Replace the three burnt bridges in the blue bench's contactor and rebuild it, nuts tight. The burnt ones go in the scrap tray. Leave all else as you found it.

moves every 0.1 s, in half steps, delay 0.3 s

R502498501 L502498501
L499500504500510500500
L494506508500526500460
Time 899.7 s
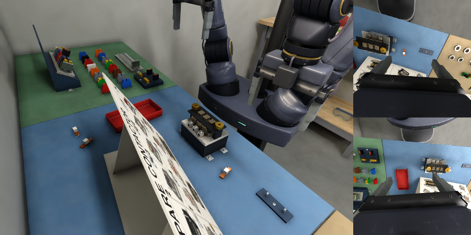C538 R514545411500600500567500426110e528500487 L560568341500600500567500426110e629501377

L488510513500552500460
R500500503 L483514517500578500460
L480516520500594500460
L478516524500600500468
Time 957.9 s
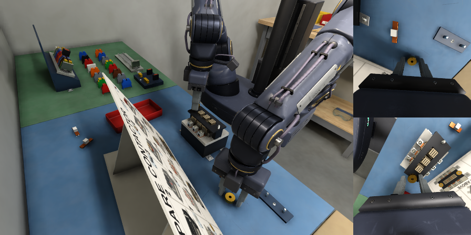C538 R522593386500600500465500406034e523504458 L540618320500600500578500438037e594516358

R502498501500544500500
R500498503500516500500
hold
hold
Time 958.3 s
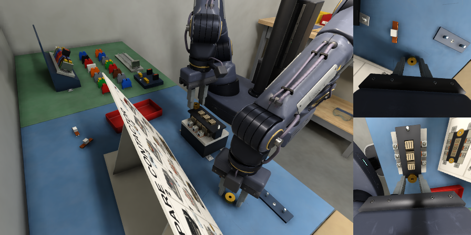C538 R522593386500600500414500449028e528503457 L540618320500600500578500438037e594516358

R500498503502498501496
hold
hold
R500500503500468500500
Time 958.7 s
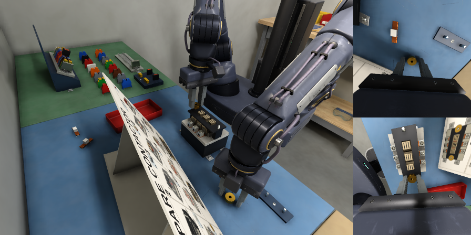C538 R521593385500600500412500452023e528503457 L540618320500600500578500438037e594516358

R500500503500432500500e476506505
R500500503500404500500
R500500503500392500500
R500500503500384500500
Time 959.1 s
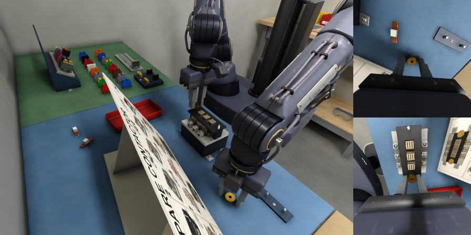C538 R521593385500600500422500438023e528503457 L540618320500600500578500438037e594516358

R500500503500380500500
R500498503500382500500
R500498503500384500500
R500498503500384500500
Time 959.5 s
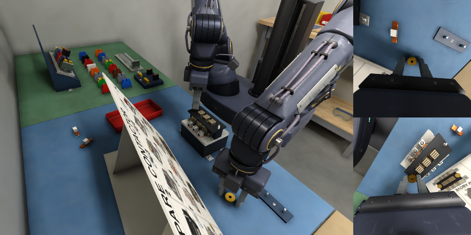C538 R522593385500600500493500400023e522504458 L540618320500600500578500438037e594516358

R500498503500380500500
R500498503500378500500e466518503
R500498503500382500500
R500498503501382498500
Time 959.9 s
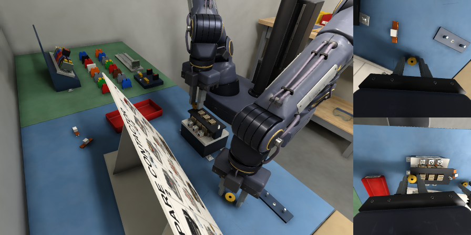C538 R521593386500600500573500431023e517506459 L540618320500600500578500438037e594516358

R500498503500384500500
R500498503500384500500
R500498503500382500500
R500498503500380500500
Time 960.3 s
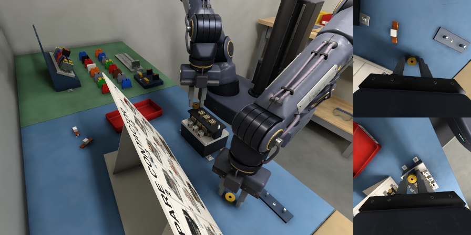C538 R521593386500600500599500514023e511510460 L540618320500600500578500438037e594516358

R500498503500382500500e468526497
R500498503500380500500
R500498503500382500500
R500498503500382500500
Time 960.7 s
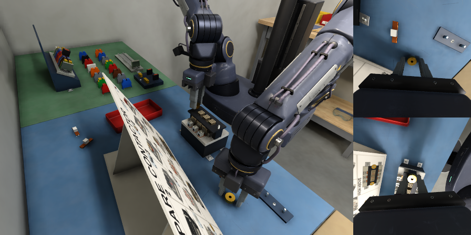C538 R521593386500600500551500586023e505514460 L540618320500600500578500438037e594516358

R500498503500380500500e467530494
R500498503500382500500
R500500503500386500500
R500500503500400500500
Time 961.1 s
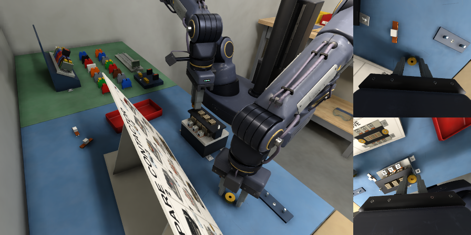C538 R521593386500600500465500594023e499519459 L540618320500600500578500438037e594516358

R500498503500418500500
R500498503500452500500
hold
hold
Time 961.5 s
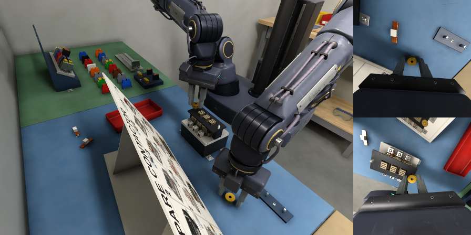C538 R521593386500600500409500541023e493525458 L540618320500600500578500438037e594515358

hold
R500484503e499502502 L500484503
R500470507500504500500 L500464507500506500500
R490472525500522500500 L496436526500524500500
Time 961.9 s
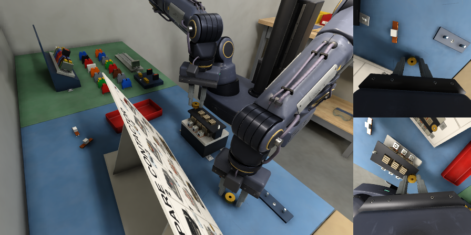C538 R521593386500600500404500528023e492526458 L540618320500600500578500438037e594515358

R478486548500544500500 L491412550500548500530
R465510573499570502500 L485406575500574500500
R454530590500588500500 L481410592500592500500
R450548600500598500500 L480430604500602500500
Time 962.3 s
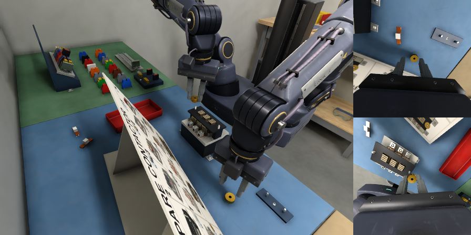C538 R520588389500600500408500539023e493525461 L540608324500600500569500428037e597513360

R450558597500596500500 L480454604500602500500
R460560580500578500500 L481480602500602500500
R471558558502556501500e508496533 L479494601500602500500
R485544531502532501500 L480500599500602500500
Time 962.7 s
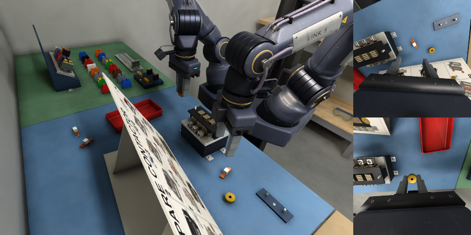C538 R510596408500600500451500587023e498517481 L535591344500600500507500400066e605506367

R497528510 L481500595501596498500
R502512501 L488500571500572500500
R502502501500500500500 L492498549500548500500
L498498523500524500500
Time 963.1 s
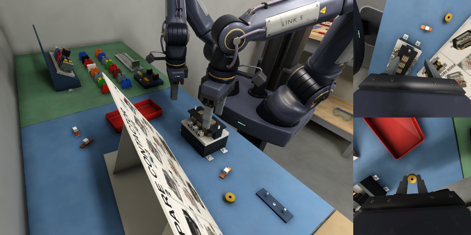C538 R504607419500600500485500599023e501515489 L531590365500600500436500423067e605505370

R503498500
hold
hold
L502498501
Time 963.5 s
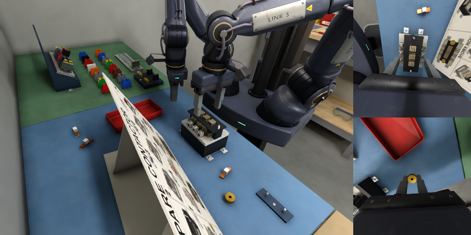C538 R504609419500600500486500599023e500515489 L529590374500600499416500446067e603505370

hold
L503498500
R502498501
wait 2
R502514501 L503512500
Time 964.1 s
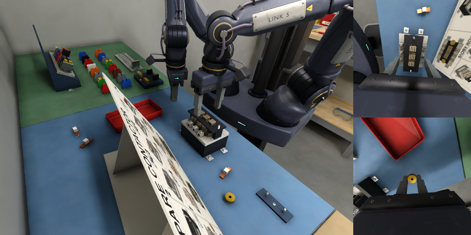C538 R504609419500600500485500599023e500515489 L529590374500600500416500446067e603505370

R503532500 L503526500
R501538498 L503528500
R502534501 L502524501502500501500
R502524501 L503518502
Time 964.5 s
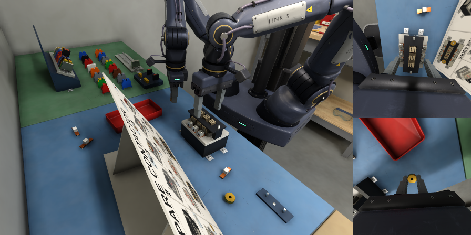C538 R504611419500600500485500599023e499516488 L529592374500600500416500446067e603505370

R502514501 L502512501500500500478
R502506501
R502504501500500500514 L502502501
hold
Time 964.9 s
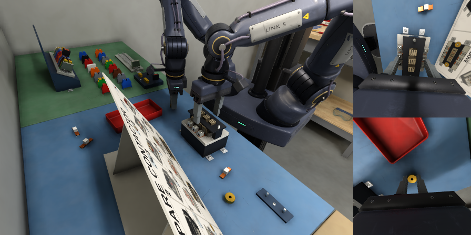C538 R504618418500600500485500599023e496519485 L529597374500600500416500446067e601506369

hold
hold
hold
hold
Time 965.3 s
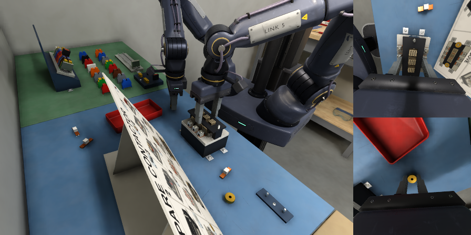C538 R504618419500600500485500599023e495519485 L529597374500600500416500446053e600506369

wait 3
L502492501
L502480501
L502460501
R502496501 L502448501
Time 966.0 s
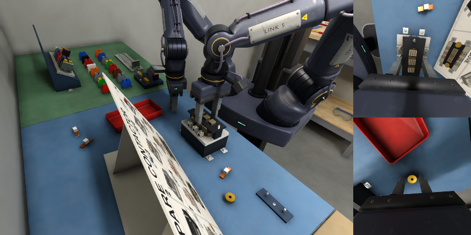C538 R504619419500600500485500599037e495519485 L529597374500600500416500446053e600507369

R503484500 L503444500
R505468496499504502494 L504446498
R514444481499518502500 L519462491
R524422460500536500500 L538482481
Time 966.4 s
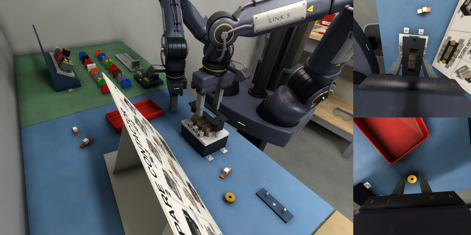C538 R504618419500600500485500599037e495519485 L529589374500600500416500446053e603505370

R536410433500560500500 L564496462
R548412416500578500500 L583512449
R553424405500586500500 L595530443
R553446405500586500500 L597542444
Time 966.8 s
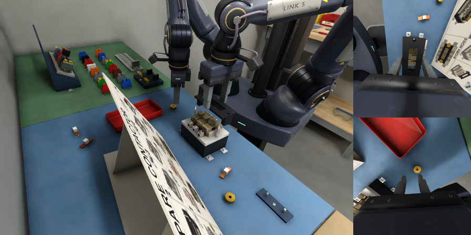C538 R507605412500600500505500600031e500515485 L534582371500600500416500446053e609504371

R552472407500586500500e510508408 L597550444
R548490416500578500500e512514412 L593552446
R537498435500550500500 L576552456
R525500459498522499500 L557548469
